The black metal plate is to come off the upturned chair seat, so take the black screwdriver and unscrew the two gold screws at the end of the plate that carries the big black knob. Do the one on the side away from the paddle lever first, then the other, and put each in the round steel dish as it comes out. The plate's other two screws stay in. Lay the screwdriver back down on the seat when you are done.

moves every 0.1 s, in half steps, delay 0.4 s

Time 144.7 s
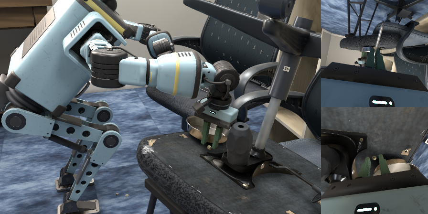C526 R539644476489599499419492558025e468584477 L520641569529550419594500534004e489620690

R497510500
R497512500
R499510499
R500510500
R500510500
R499510501
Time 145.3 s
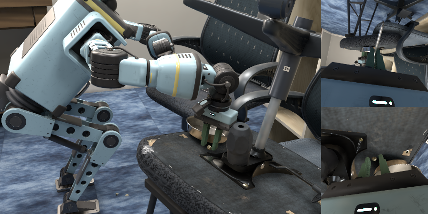C526 R539646476489599499419492558025e468584477 L520641569529550419594500534004e489620690

R500500500
hold
hold
hold
hold
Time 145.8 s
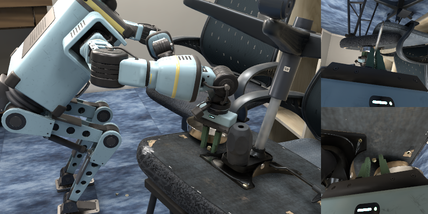C526 R539647476489599499419492558025e468584477 L520641569529550419594500534004e489620690

hold
R500498500500500500496
L500500500
R500498500500500500496
hold
R500500500500500500496
hold
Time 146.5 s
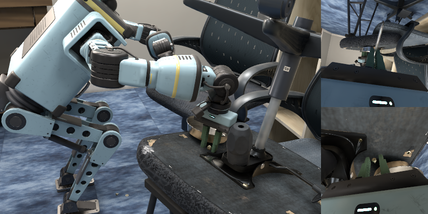C526 R539647476489599499419492558021e468584477 L520641569529550419594500534004e489620690

R500500500500500500496
hold
R500500500500500500496
hold
hold
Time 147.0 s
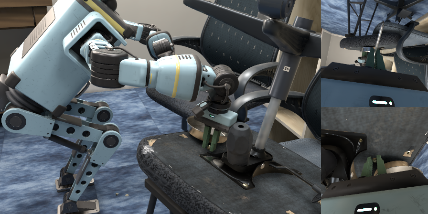C526 R539647476489599499419492558014e468584477 L520641569529550419594500534004e489620690

R501494501
R501486501
R503476503499502499500
R504468504499504499500
R504460510500510497500
R507458516499518496500
R507466527497522494500
R507478541497524494500
